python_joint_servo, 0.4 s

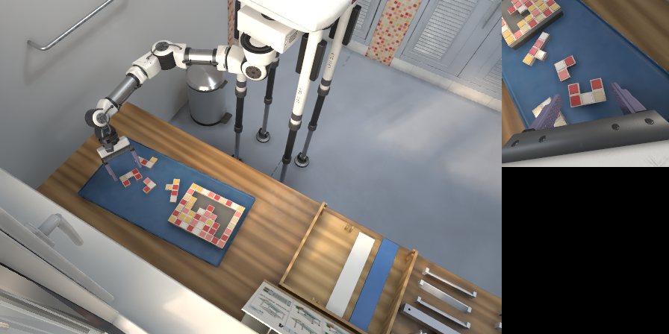R joints 68 85 -93 76 -60 73 -72, 805 -176 46, 17 57 -80, 96 -29 0, 90. Torso joints 565. Base. Camera 1126 572 1263, -44 -28 -85, -60 80 5
arm.servo_j([1.188, 1.479, -1.616, 1.324, -1.043, 1.267, -1.253])
arm.gripper.move(0.090)
torso.move(0.565)
base.move(0.000, 0.000, 0.000)

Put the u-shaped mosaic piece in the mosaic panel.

arm.servo_j([1.186, 1.450, -1.634, 1.317, -1.061, 1.246, -1.270])
